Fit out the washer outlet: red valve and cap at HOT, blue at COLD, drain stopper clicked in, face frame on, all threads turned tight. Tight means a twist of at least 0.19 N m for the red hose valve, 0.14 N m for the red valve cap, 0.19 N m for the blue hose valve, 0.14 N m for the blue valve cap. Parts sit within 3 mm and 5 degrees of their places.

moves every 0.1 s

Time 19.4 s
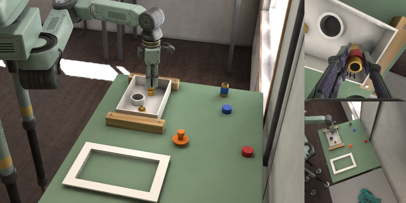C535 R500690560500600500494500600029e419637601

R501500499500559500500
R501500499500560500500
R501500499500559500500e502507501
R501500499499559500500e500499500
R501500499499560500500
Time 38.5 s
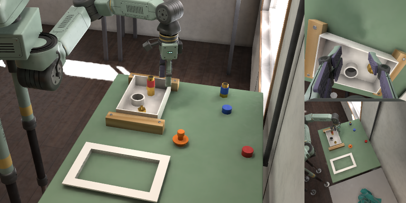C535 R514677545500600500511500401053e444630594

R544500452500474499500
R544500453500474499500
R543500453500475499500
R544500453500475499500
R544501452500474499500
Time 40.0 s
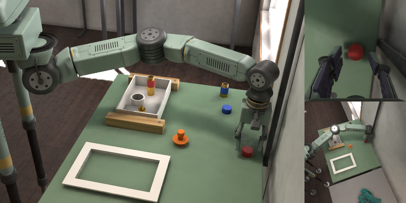C535 R576696477499600500597501478053e500637526

hold
hold
R499506500500500500495
R499511500
R500514500
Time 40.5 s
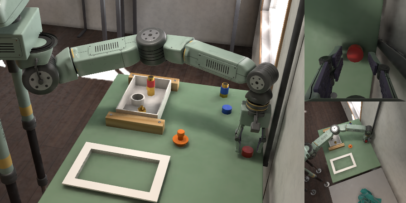C535 R576698477500600500597500478049e501638526

R500513500
R499508500
hold
hold
R501500500499500500460
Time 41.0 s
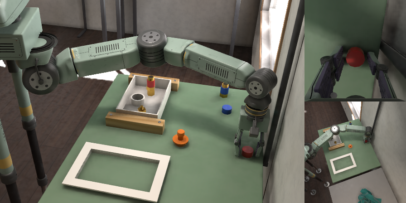C535 R576702477500600500597500478048e501640527

R501500500499500500460
R500500500500500500460
R499500500500500500460
hold
hold
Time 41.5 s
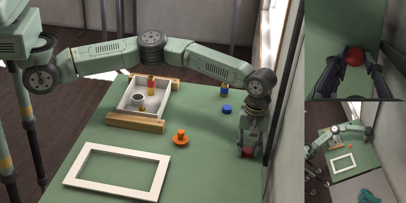C535 R576702477500600500597500478034e501640527

hold
hold
R498493503500489500500
R494484507500476500500
R486471516500463500500
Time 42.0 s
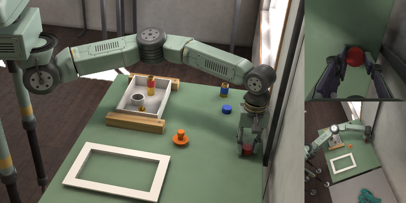C535 R575699479500600500600500495034e500638530

R477460525500452500500
R469456534500447500500
R463459540500445501500
R460470543500445502500e470483550
R460482543499446502500e470496550
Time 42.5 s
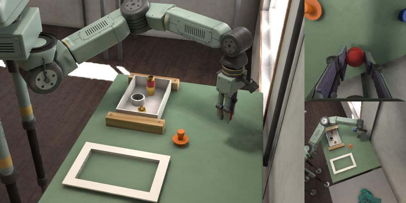C535 R558678497501600500560499580034e487622554

R461493544500446501500e468502549
R459497544500445501500e463499546
R460500543500446501500e463503542
R460500544500445501500e459501539
R461500543499446501500e457502535
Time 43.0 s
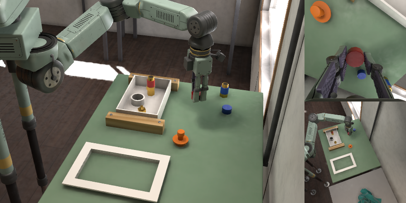C535 R538676519501600500472500596034e466622578

R460500543499445501500e455503532
R460500544500445501500e451497527
R460500544500445501500e450502525
R460500543500446501500e448503522
R461501543499445501500e445495515
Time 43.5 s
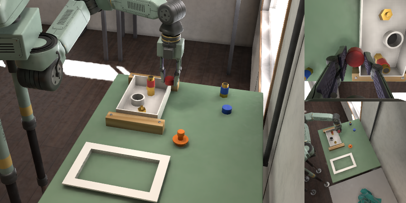C535 R514676545501600500401501514034e438623594

R465501539499446501500e447488507
R470502533500449501500e455489503
R479504523500458501500e471502504
R486505515500469501500e483509505
R494504507500484501500e493506503
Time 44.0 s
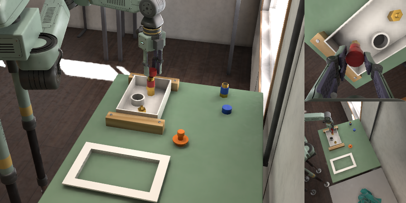C535 R500678560500600500421500439034e417621597

hold
hold
hold
R500503499501496500500
R500506499501492499500
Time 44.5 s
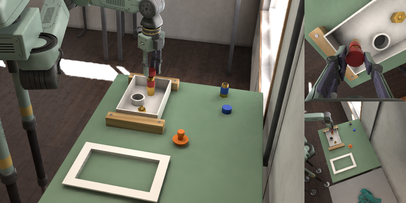C535 R500678561500600500427500431034e417621597

R500507500500493499500
R500506501499495500500
R500505500
R500505499
R500505500
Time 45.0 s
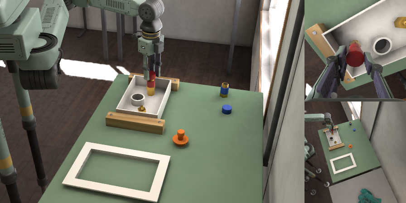C535 R500682560500600500435500424034e417622597

R500503500500502500500
R500502500500513500500
R500502500500528500500
R500502500500543500500
R500502500500553500500e505522507
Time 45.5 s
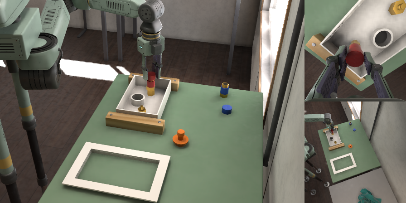C535 R500683561500600500411500455034e418626598

R500502500500559500500
R500502500500559500500
R500502500500558500500
R500502500500560500500
R500502500500560500500e501506501
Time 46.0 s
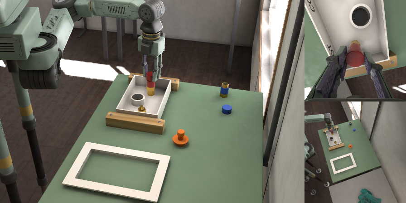C535 R500683561500600500419500559034e420636601

R500502500500560500500
R500502500500558500500e499500500
R500501500500560500500e500497499
R500501500500558500500e499499500
R500501500500560500500e500500500
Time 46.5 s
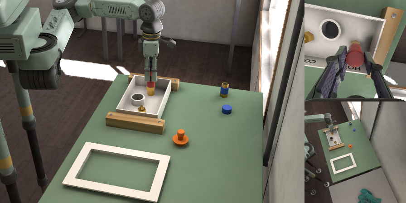C535 R500683560500600500517500598034e420636601

R500501500500560500500
R500501500500559500500e499499500
R500501500500559500500e500497499
R500501500500558500500e500497499
R500501500500558500500e499498500
